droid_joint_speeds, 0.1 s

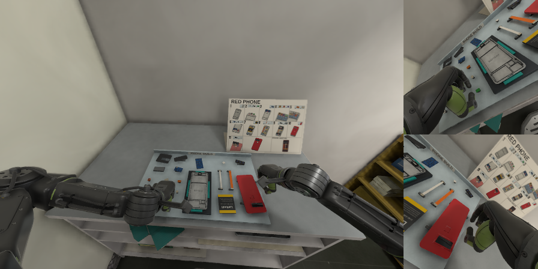R joints 34 56 -40 131 40 -82 48, 425 -214 71, 1 1 -100, 99 14 1, 5, tips 17 33 106, 18 61 108, 6 44 75, -10 40 66, -21 39 60. L joints 72 50 -100 142 27 -89 96, 353 143 35, 1 0 -100, -100 0 -1, 4, tips 17 -33 106, 18 -61 108, 6 -43 74, -10 -40 66, -21 -39 60. Torso joints 377. Base. Camera 108 5 559, 79 6 -61, 7 -100 0

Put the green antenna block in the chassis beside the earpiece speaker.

[0.00, 0.00, 0.00, 0.00, 0.00, 0.00, 0.00, 0.95, 0.000, 0.000, 0.000, 0.000, 0.000, 0.000, 0.000, 0.000, 0.000, 0.000, 0.000, 0.000, 0.000, 0.000, 0.000, 0.00, 0.00, 0.00, 0.00, 0.00, 0.00, 0.00, 0.96, 0.000, 0.000, 0.000, 0.000, 0.000, 0.000, 0.000, 0.000, 0.000, 0.000, 0.000, 0.000, 0.000, 0.000, 0.000, 0.000, 0.000, 0.000, 0.00]
